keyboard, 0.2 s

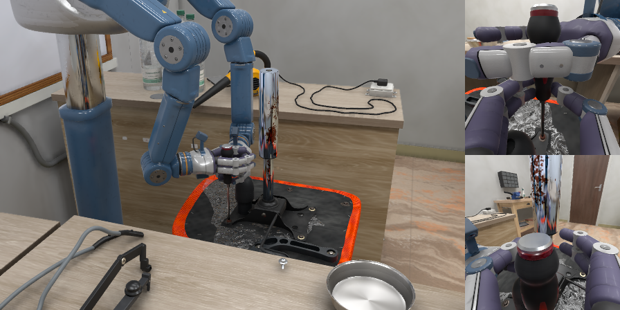R 25 528 1129, 96 1 29, 29 0 -96, 50, tips 0 -34 145, 12 33 147, -12 33 147. L -20 585 1123, -18 12 -98, -98 5 19, 17, tips 0 19 145, 12 -17 146, -12 -15 147. Camera 1364, -1 42 91, 100 2 0

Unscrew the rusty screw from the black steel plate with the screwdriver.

R> d8 r1 w2 l1 L> x15
